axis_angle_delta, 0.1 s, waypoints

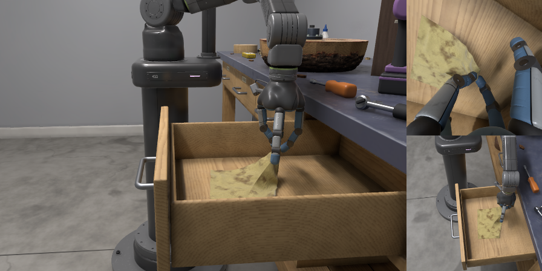R 534 263 695, 0 0 -100, 35 94 0, 0, tips 0 -2 147, 89 0 145, 2 12 148, -90 0 145. Camera 1273 22 953, -95 9 -30, 9 100 0

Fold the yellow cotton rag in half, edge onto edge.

position: 0.5 1.2 -0.4; rotation: 0.76 -0.65 0.00 0.2; thumb: 0.0 1.6 -1.0; index: 0.0 0.0 0.0; middle: -0.2 -2.4 -1.5; ring: 0.0 0.0 0.0
